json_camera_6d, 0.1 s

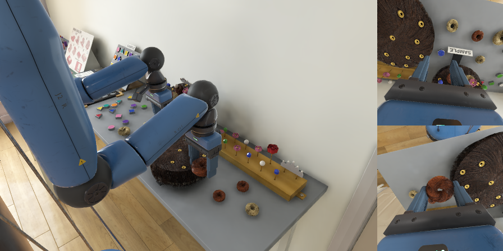R 41 117 734, 3 84 53, -64 -39 66, 62. L -92 -24 917, 9 81 59, -62 -41 67, 52. Camera 620, -2 -84 -54
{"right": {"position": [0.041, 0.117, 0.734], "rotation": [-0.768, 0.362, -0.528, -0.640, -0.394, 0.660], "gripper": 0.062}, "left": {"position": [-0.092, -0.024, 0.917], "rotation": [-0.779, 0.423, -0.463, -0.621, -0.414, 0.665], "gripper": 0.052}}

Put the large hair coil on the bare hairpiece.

{"right": {"position": [0.014, 0.088, 0.768], "rotation": [-0.768, 0.362, -0.528, -0.640, -0.400, 0.656], "gripper": 0.055}, "left": {"position": [-0.133, -0.004, 0.944], "rotation": [-0.776, 0.409, -0.481, -0.627, -0.414, 0.660], "gripper": 0.052}}
